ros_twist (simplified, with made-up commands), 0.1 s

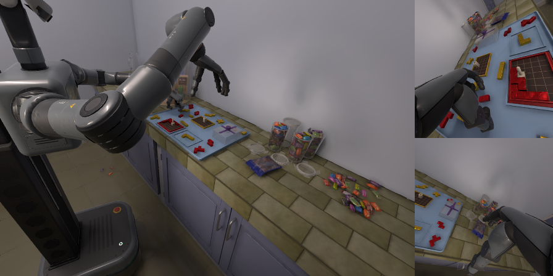R 566 -205 1119, 1 0 -100, 100 0 1, 96, tips 17 -11 123, 29 104 124, 6 105 125, -18 105 121. L 608 310 813, -1 0 -100, -80 59 1, 25, tips 17 -18 108, 27 -74 109, 6 -44 75, -13 -40 66. Base. Camera 257 -793 1345, 41 74 -54, 90 -44 8

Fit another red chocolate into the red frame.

right_twist: {linear: {x: 0.000, y: 0.000, z: 0.000}, angular: {x: 0.00, y: 0.00, z: 0.00}}
right_gripper: {position: 0.096}
right_thumb: {thumb_x: 0.000, thumb_y: 0.000, thumb_z: 0.000}
right_index: {index_x: 0.000, index_y: 0.000, index_z: 0.000}
right_middle: {middle_x: 0.000, middle_y: 0.000, middle_z: 0.000}
right_ring: {ring_x: 0.000, ring_y: 0.000, ring_z: 0.000}
left_twist: {linear: {x: 0.208, y: 0.138, z: -0.001}, angular: {x: 0.06, y: 0.05, z: 1.18}}
left_gripper: {position: 0.025}
left_thumb: {thumb_x: 0.000, thumb_y: 0.000, thumb_z: 0.000}
left_index: {index_x: 0.000, index_y: 0.000, index_z: 0.000}
left_middle: {middle_x: 0.000, middle_y: 0.000, middle_z: 0.000}
left_ring: {ring_x: 0.000, ring_y: 0.000, ring_z: 0.000}
cmd_vel: {linear: {x: 0.000, y: 0.000}, angular: {z: 0.00}}
